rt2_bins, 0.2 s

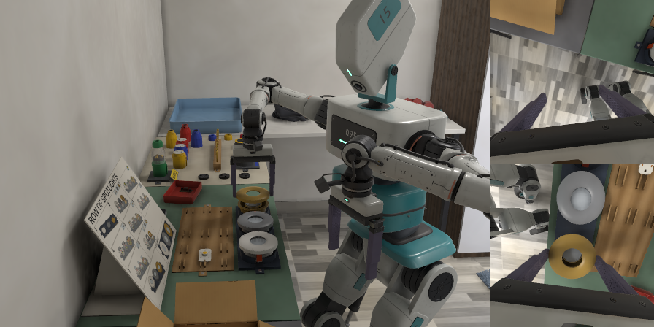R 310 -301 90, 0 0 -100, 92 -39 0, 113. L 348 289 169, 0 0 -100, 0 -100 0, 128. Base. Camera 980 1077 778, -39 -85 -36, -90 43 -1

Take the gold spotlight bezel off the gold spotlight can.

0 128 125 135 128 128 128 49 128 128 128 128 128 128 0 128 128 128
